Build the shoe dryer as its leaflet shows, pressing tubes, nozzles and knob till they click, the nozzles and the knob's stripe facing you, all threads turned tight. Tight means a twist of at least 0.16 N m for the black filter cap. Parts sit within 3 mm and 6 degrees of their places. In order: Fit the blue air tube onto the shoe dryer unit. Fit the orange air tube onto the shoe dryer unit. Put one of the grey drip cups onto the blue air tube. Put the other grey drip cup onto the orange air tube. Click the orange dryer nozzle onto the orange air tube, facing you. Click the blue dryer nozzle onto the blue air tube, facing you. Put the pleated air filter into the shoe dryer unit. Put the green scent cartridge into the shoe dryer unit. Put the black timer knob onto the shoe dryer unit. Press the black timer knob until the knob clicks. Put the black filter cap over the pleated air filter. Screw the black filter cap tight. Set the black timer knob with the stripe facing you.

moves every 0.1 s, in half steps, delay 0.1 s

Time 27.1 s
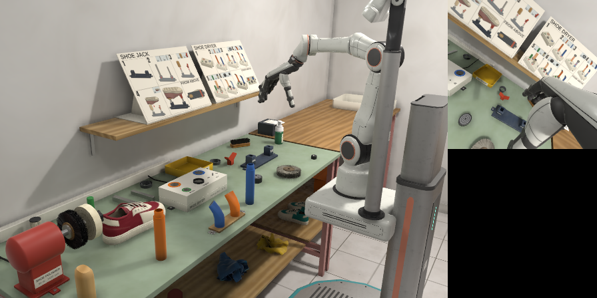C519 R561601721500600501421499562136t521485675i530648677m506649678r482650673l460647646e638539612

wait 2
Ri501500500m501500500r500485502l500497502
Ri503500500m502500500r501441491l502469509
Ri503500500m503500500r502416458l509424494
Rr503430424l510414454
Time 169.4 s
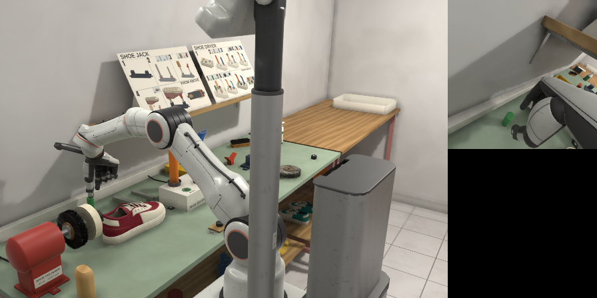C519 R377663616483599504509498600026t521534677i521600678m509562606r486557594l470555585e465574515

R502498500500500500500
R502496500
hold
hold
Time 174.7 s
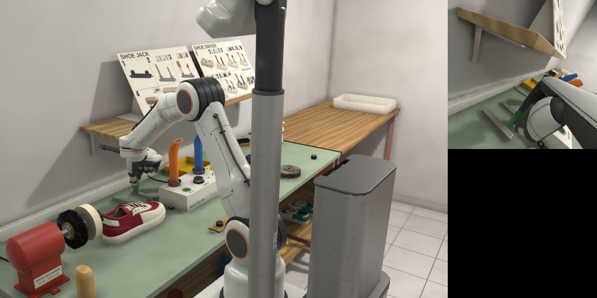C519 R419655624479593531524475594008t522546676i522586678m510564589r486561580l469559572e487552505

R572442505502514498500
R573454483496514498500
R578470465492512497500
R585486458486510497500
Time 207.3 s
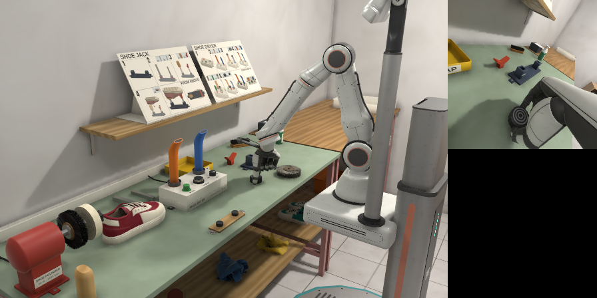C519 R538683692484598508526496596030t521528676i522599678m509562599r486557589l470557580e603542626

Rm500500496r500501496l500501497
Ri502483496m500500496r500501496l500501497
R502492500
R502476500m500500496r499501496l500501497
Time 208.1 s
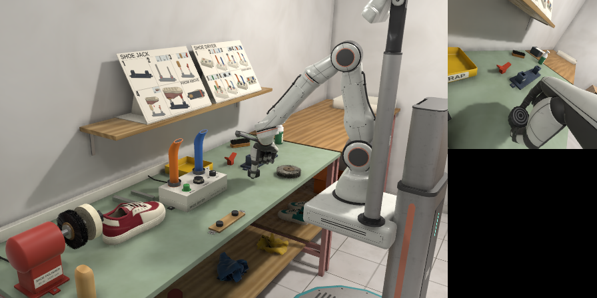C519 R534673689483598509522495597031t522529676i521599678m509562590r486559580l469559573e609540623

R428450441500476500500
R422454439498474500500
R420456437498474500500
R420460437498476500500
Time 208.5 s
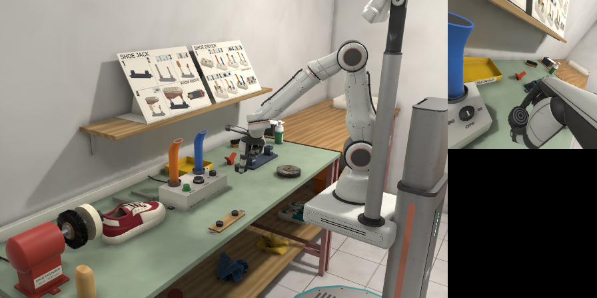C519 R518662676483598506505494600031t522529676i521599678m509564589r486561580l469559572e612539619

R418464436498476502500
R418470436498476502500
R416480438498476502500
R419496447498478500500
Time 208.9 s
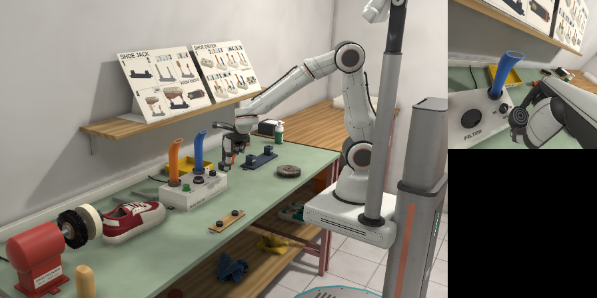C519 R500655661482598503488494599031t522529676i521599678m509564589r486561580l469559572e608540618

R430508461498482500500
R453514477498488502500
R477510490498492504500
R492504497
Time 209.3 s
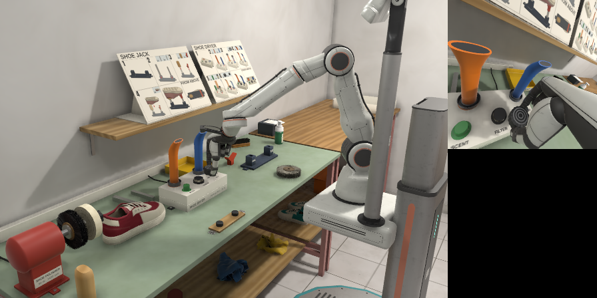C519 R487657654483599501476495597031t522529676i521599678m509564589r486561580l469559572e599542617

R500498502
hold
hold
hold
hold
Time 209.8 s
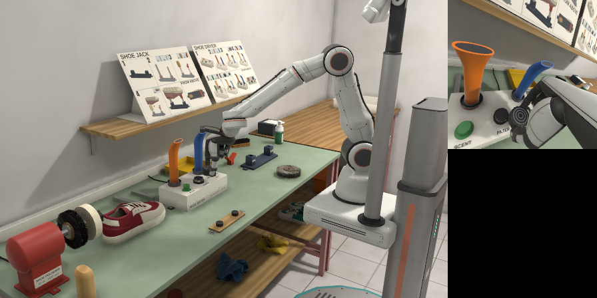C519 R486657654482598500475495597031t522529676i521599678m509564589r486561580l469559572e598542617

hold
R490498497
R478500495
R466500492498500500500
R463502490
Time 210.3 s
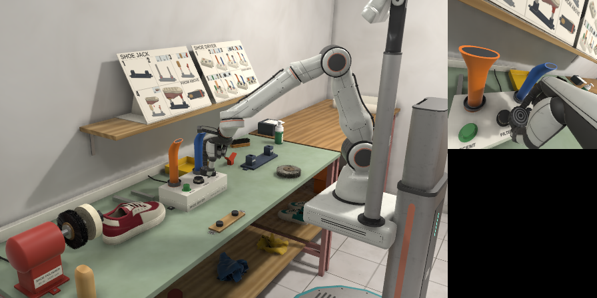C519 R482657653482598500475495597031t522529676i521599678m509564589r486561580l469559572e596543617

R466504492
R474510494
R488514497
R498516500
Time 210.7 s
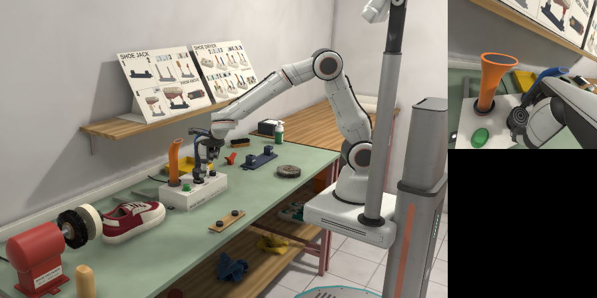C519 R475659651482598499475496597031t522529676i521599678m509564589r486561580l469559572e589546617

R504516500
R504516500
R502514500
R502510500
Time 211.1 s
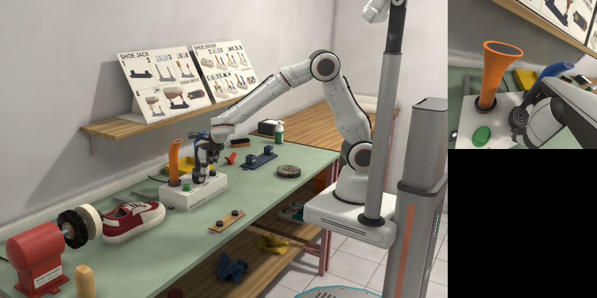C519 R475663651482598499475496597031t522529676i521599678m509564589r486561580l469559572e587547617

R502506500
hold
hold
R504500498500530500500t501522496i503478495
R504498496500560500500t501523495
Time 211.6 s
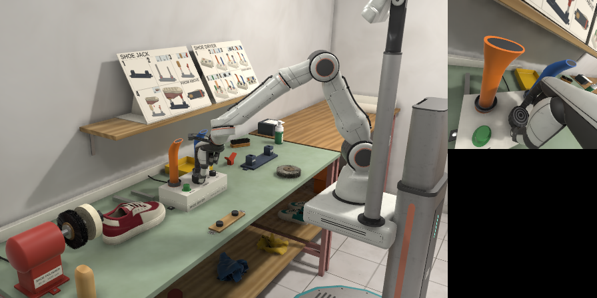C519 R475664651482598499475496597031t521530676i521599678m509564589r486561580l469559572e586547617

R504498494500578498500t501524495
R502498494500586498500i503477494
R500498496502584498500
R500498496500578498500t501520496i502481495
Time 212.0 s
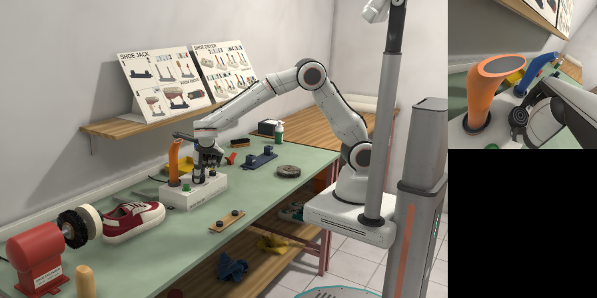C519 R475664651484598508529497596031t521530676i522599678m509564589r486561580l469559572e573556614

R502498498500558500500t501508499i501492499
R502498500500536500500t500499500i500501500
R502498502498496496500
R502498504495456492500t500499500i500502500
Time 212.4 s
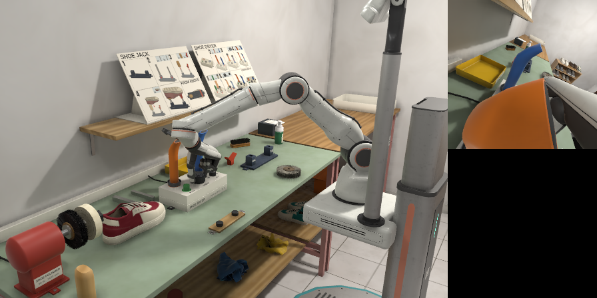C519 R475664650489598515567497574032t521528677i522600678m509564589r486561580l469559572e561567614

R504496504493426487500t500498500i500502500
R502496504493408486500t500496500i500505500m500500501r500500501l500500501
R500496502497402486500t500496500i500506500m500499507r500498506l500499502
R500496500499402486500t500498500m500497510r500498505l501497507
